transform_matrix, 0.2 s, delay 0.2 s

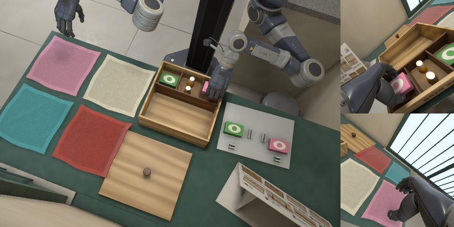R 439 -432 242, 0 0 -100, 100 0 0, 62, tips 15 8 125, 21 85 125, 4 86 125, -12 86 122, -28 89 109. L 385 147 107, -1 -1 -100, -100 -1 1, 46, tips 15 -16 124, 21 -77 125, 4 -77 125, -13 -76 122, -27 -73 109. Base. Camera 949 132 1130, -35 -9 -93, -40 91 7
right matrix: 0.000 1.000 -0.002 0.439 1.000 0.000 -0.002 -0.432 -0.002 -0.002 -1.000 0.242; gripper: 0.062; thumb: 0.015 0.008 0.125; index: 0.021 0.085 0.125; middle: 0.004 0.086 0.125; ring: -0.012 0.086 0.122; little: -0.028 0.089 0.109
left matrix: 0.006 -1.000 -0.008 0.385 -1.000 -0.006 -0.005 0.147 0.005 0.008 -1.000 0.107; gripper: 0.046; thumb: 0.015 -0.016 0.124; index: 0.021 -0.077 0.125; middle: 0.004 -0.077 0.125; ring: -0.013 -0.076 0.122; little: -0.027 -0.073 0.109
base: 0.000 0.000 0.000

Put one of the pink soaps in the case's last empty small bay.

right matrix: 0.000 1.000 -0.002 0.439 1.000 0.000 -0.003 -0.432 -0.003 -0.002 -1.000 0.242; gripper: 0.063; index: 0.021 0.085 0.126; little: -0.028 0.090 0.109
left matrix: 0.006 -1.000 -0.007 0.385 -1.000 -0.006 -0.005 0.146 0.005 0.007 -1.000 0.093; gripper: 0.031; thumb: 0.016 -0.036 0.120; index: 0.021 -0.066 0.123; middle: 0.004 -0.071 0.124; ring: -0.013 -0.073 0.121
